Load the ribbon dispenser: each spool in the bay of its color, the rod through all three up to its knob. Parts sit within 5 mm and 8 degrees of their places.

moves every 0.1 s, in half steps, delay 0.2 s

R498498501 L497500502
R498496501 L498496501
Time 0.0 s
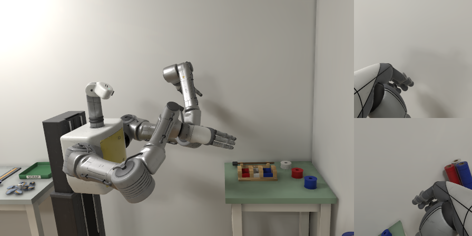C514 R536599553565546560568499427104t509490633i525612635m507613635r489613631e459597463 L520572672573565521536490407104t509510633i525388635m507387635r489387631e505606589

R497488502e500492500 L498488501e500494500
R497476502e500480500 L497476502e500482500
R497464502e500472500 L497466502e497474499
R497456502e501466502 L497458502e500466500
R498458501e501466502 L498460501e501468502
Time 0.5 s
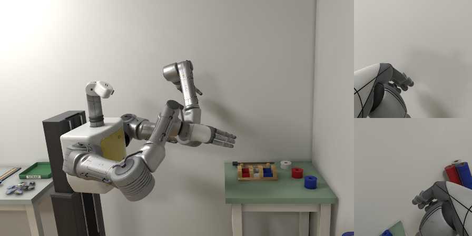C514 R536596553565546560568499427104t509490633i525612635m507613635r489613631e459592463 L520568672573565521536490407104t509510633i525388635m507387635r489387631e505602589

R499462503e502468499 L499464503e501468502
R499458503e502462499 L498458504e500464500
R498452501e500458500 L497452502e500458500
R497456502e500462500 L497456502e500464500
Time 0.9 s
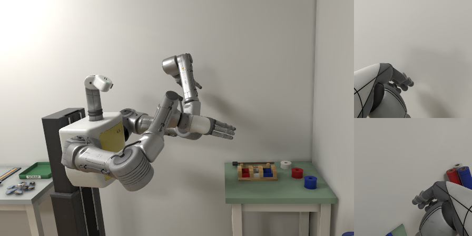C514 R536587553565546560568499427104t509490633i525612635m507613635r489613631e459584463 L520560672573565521536490407104t509510633i525388635m507387635r489387631e505593590

R497466502e502470499 L497466502e500472500
R498464501e500466500 L498464501e499470498
R498464501e500468500 L498466501e499472498
R498462501e502468499 L497464502e500470500
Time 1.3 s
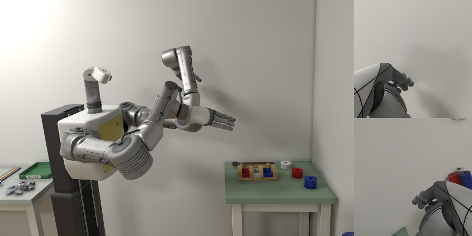C514 R536579553565547560568499427104t509490633i525612635m507613635r489613631e459575463 L520551672573565521536490407104t509510633i525388635m507387635r489387631e505584590

R497460502e503464501 L497460502e500466500
R497456502e500460500 L498456504e499462498
R498458504e502462499 L498460504e499466498
R499458503e502462499 L497460502e499466498
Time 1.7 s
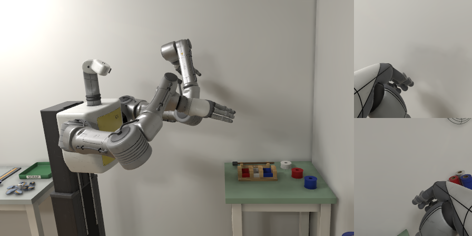C514 R536570553565546560568499427104t509490633i525612635m507613635r489613631e459567463 L520543672573565521536490407104t509510633i525388635m507387635r489387631e505576590

R498454501e500460500 L498456501e500462500
R497458502e502464499 L498458501e502464499
R497458502e502464499 L497460502e501466502
R498456501e500462500 L497456502e500464500
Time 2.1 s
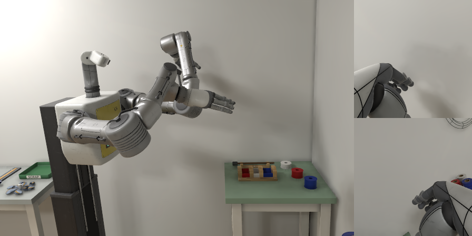C514 R536561553565546560568499427104t509490633i525612635m507613635r489613631e459558463 L520534672573565521536490407104t509510633i525388635m507387635r489387631e505567590

R497460502e500466500 L497460502e500468500
R497466502e500470500 L497466502e500472500
R498468501e500472500 L498468504e499476498
R498468501e502474499 L499470503e499476498
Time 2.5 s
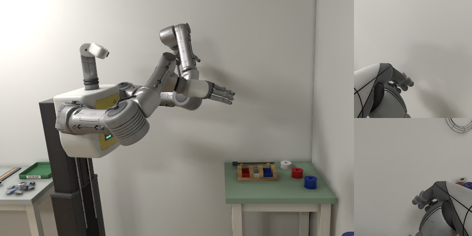C514 R536553553565547560568499427104t509490633i525612635m507613635r489613631e459550463 L520526672573565521536490407104t509510633i525388635m507387635r489387631e505559590

R497474502e502474499 L498474501e498480497
R498484504 L497484502
hold
hold
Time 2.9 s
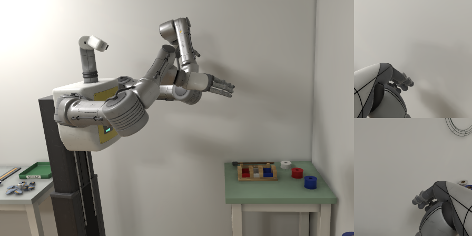C514 R536547553565546560568499427104t509490633i525612635m507613635r489613631e459544463 L520520672573565521536490407104t509510633i525388635m507387635r489387631e505554589

hold
hold
hold
B502499500
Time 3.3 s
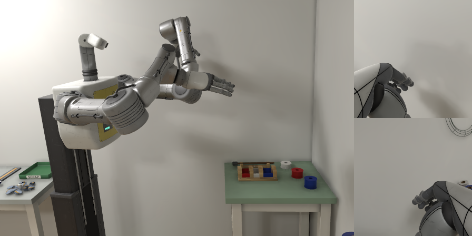C514 R536547553565547560568499427104t509490633i525612635m507613635r489613631e459545463 L520520672573565521536490407104t509510633i525388635m507387635r489387631e505554589

B508496500
B517492500
B526487500
B534482500
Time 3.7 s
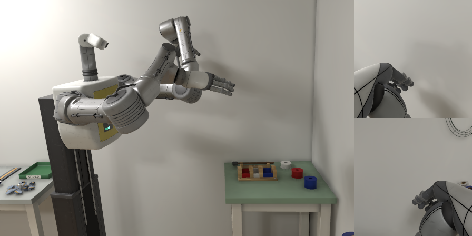C514 R538546551565546560568499427104t509490633i525612635m507613635r489613631e462545460 L522519671573565521536490407104t509510633i525388635m507387635r489387631e508554587

B541479500
B546477500
B548476500
B548476501
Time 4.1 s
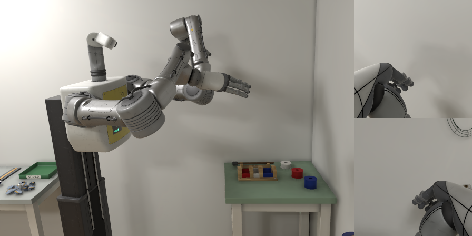C514 R553547537565547560568499427104t509490633i525612635m507613635r489613631e476545447 L537520656573565521536490407104t509510633i525388635m507387635r489387631e522554574

L493498504 B546477501
B542479500
B537482500
B530485500
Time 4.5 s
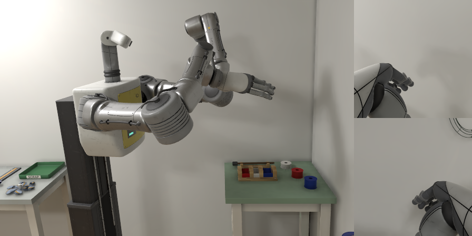C514 R569547522565546560568499427104t509490633i525612635m507613635r489613631e492544432 L553520641573565521536490407104t509510633i525388635m507387635r489387631e538554559

B521489500
B512494500
hold
hold
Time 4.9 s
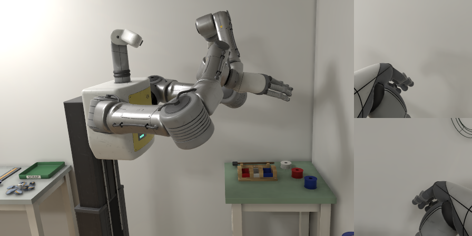C514 R577547514565546561569500427104t509490633i525612635m507613635r489613631e500544425 L562520633573565522536490407104t509510633i525388635m507387635r489387631e546553552

hold
R500500500
hold
hold
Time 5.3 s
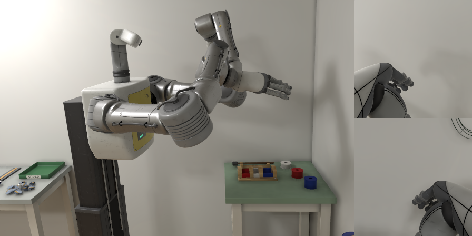C514 R576547516565546560568499427104t509490633i525612635m507613635r489613631e500544425 L560520635573565521536490407104t509510633i525388635m507387635r489387631e546554552

hold
hold
hold
hold
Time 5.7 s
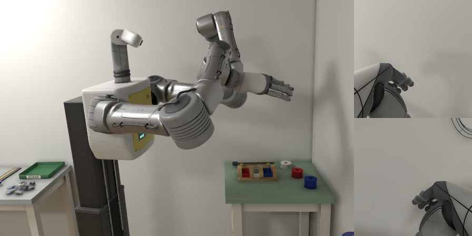C514 R577547515565546560568499427104t509490633i525612635m507613635r489613631e500545425 L561520634573565521536490407104t509510633i525388635m507387635r489387631e546554552

Lm500501500
Li498500500m499513501r500507501
Li495500500m498546486r499535497
Li493500500m499557464r500565471
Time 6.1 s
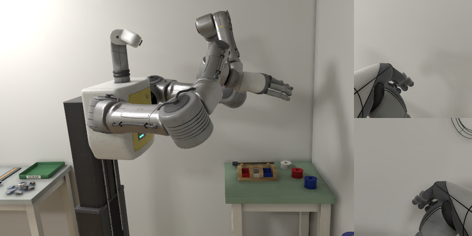C514 R577547515565547560568499427104t509490633i525612635m507613635r489613631e500545425 L561520634573565521536490407104t509510633i524388635m506391636r489388632e546554552

Li494500499m501545452r500556448
Lm501520465r503528447
Lm501505484r501506474
Lm501501496r501501493
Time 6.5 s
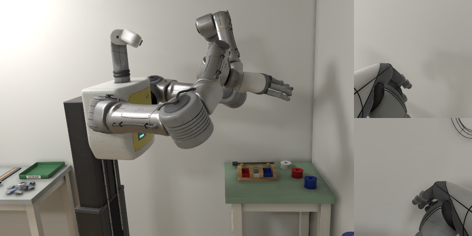C514 R577547515565546560568499427104t509490633i525612635m507613635r489613631e500545425 L561520634573565521536490407072t509510633i517391635m506452589r489456582e546554552

Lm501500495r500500496
L503506501504502502500t501495501i499500500e501518504
L516520499509508506500t501492501i499504500e508548516
L529536497515514512500t502490501i500507500e513574530
